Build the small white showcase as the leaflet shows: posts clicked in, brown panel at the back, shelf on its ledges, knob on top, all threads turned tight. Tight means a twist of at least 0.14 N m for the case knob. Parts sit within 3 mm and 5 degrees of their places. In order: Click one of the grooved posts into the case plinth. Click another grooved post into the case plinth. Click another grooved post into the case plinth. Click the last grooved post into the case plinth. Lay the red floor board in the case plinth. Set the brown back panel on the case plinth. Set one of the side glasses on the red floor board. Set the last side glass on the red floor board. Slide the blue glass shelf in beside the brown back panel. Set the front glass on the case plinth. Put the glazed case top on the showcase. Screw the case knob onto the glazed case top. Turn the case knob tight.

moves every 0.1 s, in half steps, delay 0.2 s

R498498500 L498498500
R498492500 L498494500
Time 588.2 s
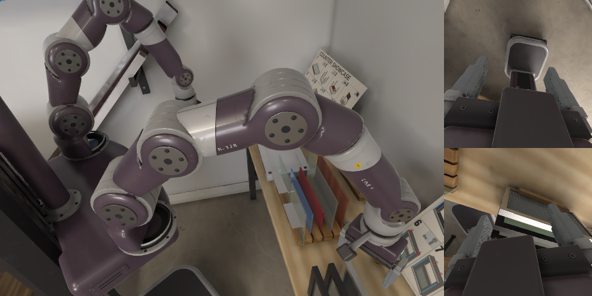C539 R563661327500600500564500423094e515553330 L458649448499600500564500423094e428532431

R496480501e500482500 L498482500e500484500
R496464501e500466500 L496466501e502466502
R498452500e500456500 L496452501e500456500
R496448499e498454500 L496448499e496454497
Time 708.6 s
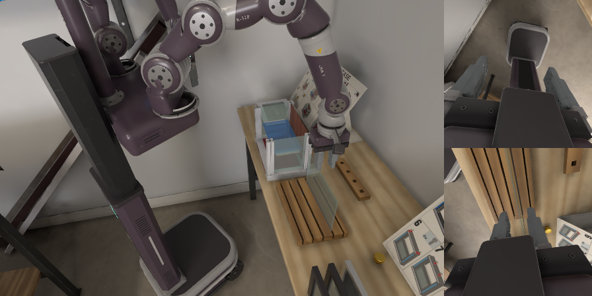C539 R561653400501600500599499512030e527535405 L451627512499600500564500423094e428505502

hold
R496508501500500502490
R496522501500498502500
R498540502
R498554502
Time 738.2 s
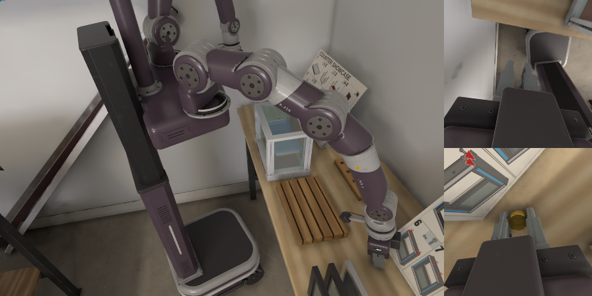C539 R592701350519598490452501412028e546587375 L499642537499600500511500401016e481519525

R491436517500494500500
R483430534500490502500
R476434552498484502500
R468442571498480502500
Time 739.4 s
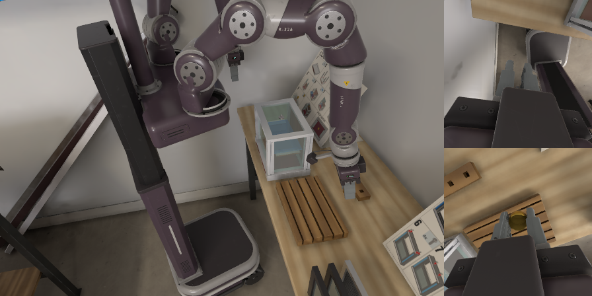C539 R575666391521598495492497400028e548542397 L499642537499600500511500401016e481519525

R462454593502472500500
R460452592502472500500
R460454592502472502500
R460456592504472503500
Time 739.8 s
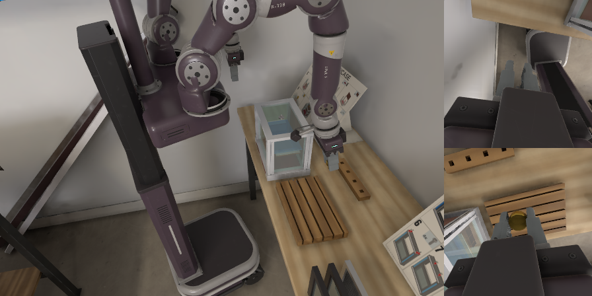C539 R567656411522598499512496401028e543531412 L499642537499600500511500401016e481519525

R460460592504472501500
R459466596504472501500
R459472598504470501500
R457480600504470501500
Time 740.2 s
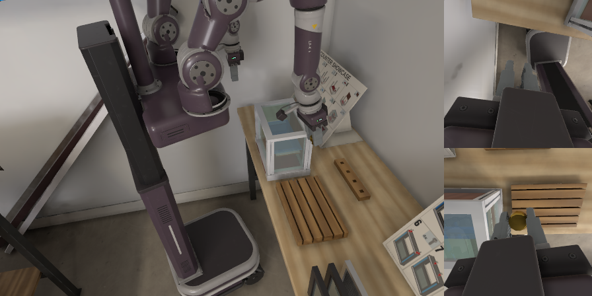C539 R558647432521598505533498406028e535523426 L499642537499600500511500401016e481519525

R456486602504470503500
R457490600504470503500
R456492602504468501500
R457494598502470500500
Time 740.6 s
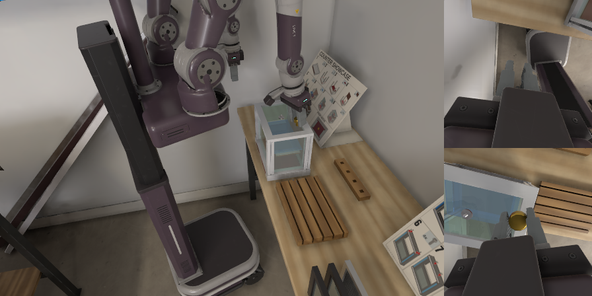C539 R550644454518598510553499415028e527520440 L499642537499600500511500401016e481519525

R459498588502474500500
R470510560502482500500
R485520528502492502500
R494514511502496500500
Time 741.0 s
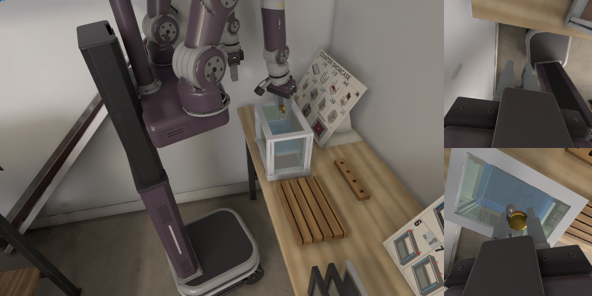C539 R542645472516598514568499427028e520521451 L499643537499600500511500401016e481519525

hold
hold
hold
hold
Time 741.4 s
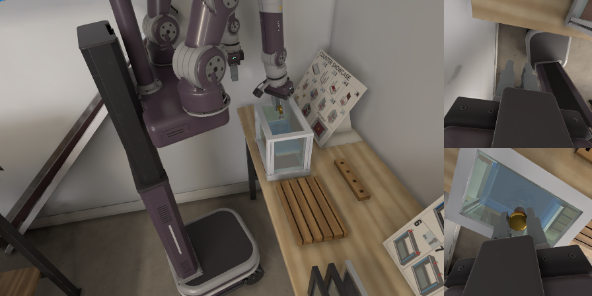C539 R541647473515598515569500428028e520523453 L499643537499600500511500401016e481519525

hold
R501498496
hold
hold
hold
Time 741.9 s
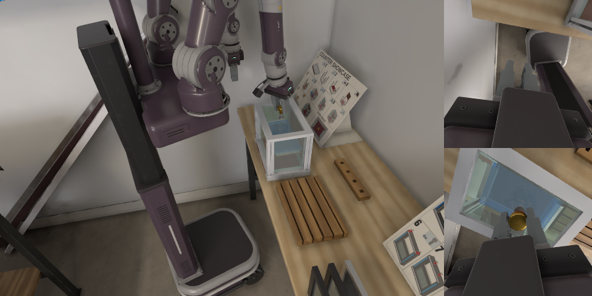C539 R541647473515598515569500428028e520523452 L499643537499600500511500401016e481519525

R498500498
R498502498
R500504498
R498506498
R498506498
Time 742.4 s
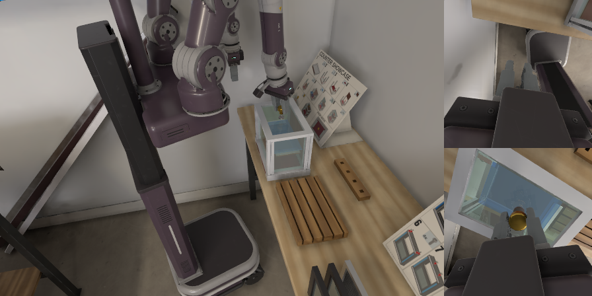C539 R541647473515598515569500428028e521524453 L499643537499600500511500401016e481519525

R498508500
R498508498
R498508498
R498508498
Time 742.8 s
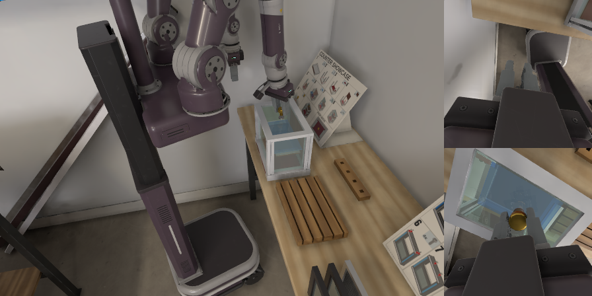C539 R541649473515598515569500428028e522525454 L499643537499600500511500401016e481519525

R498506498
R498498498
hold
hold
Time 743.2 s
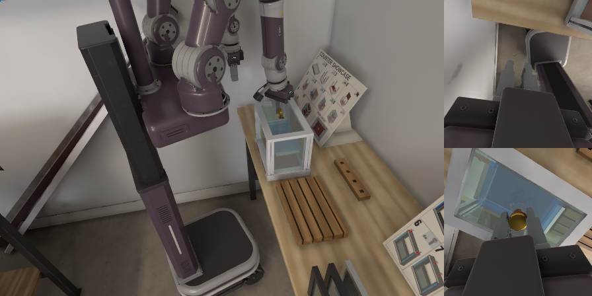C539 R541650473515598515569500428028e522526454 L499642537499600500511500401016e481519525

hold
hold
hold
R498498500500500500512
hold
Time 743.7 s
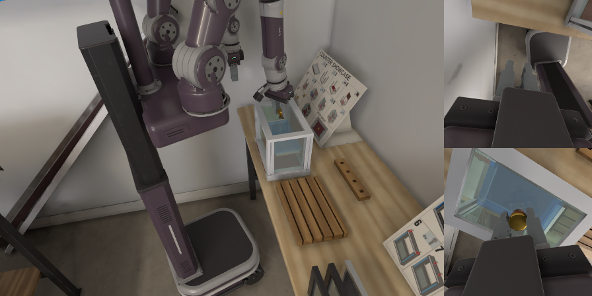C539 R541650473515598515569500428028e522526454 L499642537499600500511500401016e481519525

hold
hold
R498500498500500502500
R498500498495500505500
R499498496490498508500
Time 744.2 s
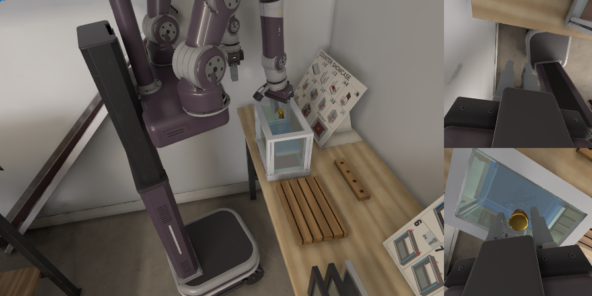C539 R541650473515598515569500428040e522526454 L499642537499600500511500401016e481519525

R496498497485498515500
R498498498483498517500
R498498498485498513500
R498498498490486508500
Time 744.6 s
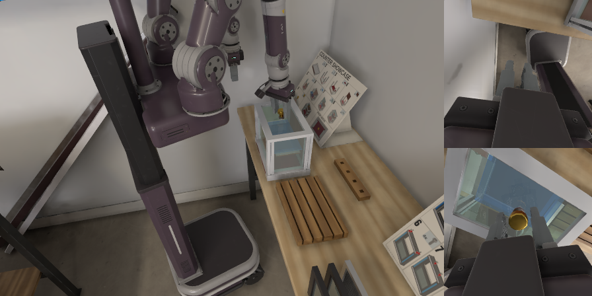C539 R541650473506600506570500429040e523527455 L499642537499600500511500401016e481519525

R498500498495446505500
R496500497500412502500
R498498498502400500500
R498498498500398500500
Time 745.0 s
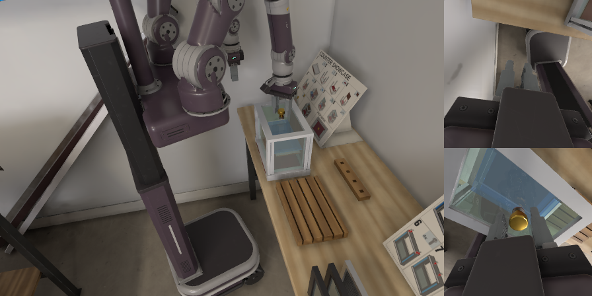C539 R541650473500600500588500452040e524527456 L499643537499600500511500401016e481519525

R498498498500396500500
R500498500500396500500
R500498500500396498500
R498500498500396498500
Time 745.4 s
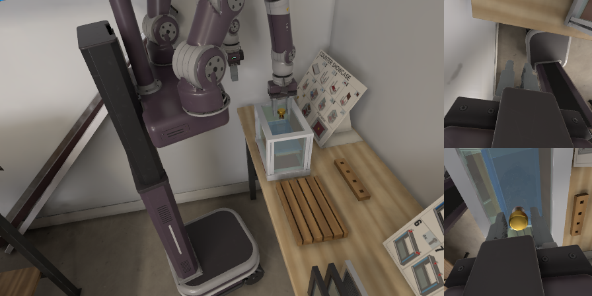C539 R541650472500600500596500528040e524527456 L499643537499600500511500401016e481519525

R498500498500398500500
R498498498500396500500
R500498498502398500500
R498498498500398500500
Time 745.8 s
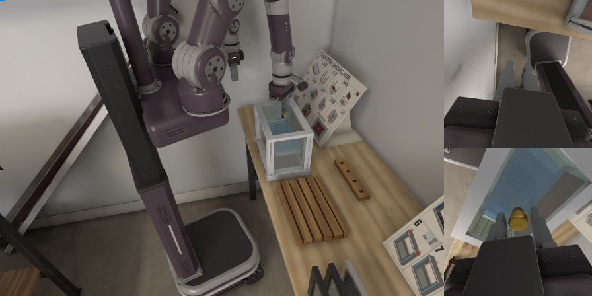C539 R541650473501600500546500589040e524527456 L499643537499600500511500401016e481519525

R498498498500398500500
R498498498500410500500
R498498498500452500500
R498498500500486500500
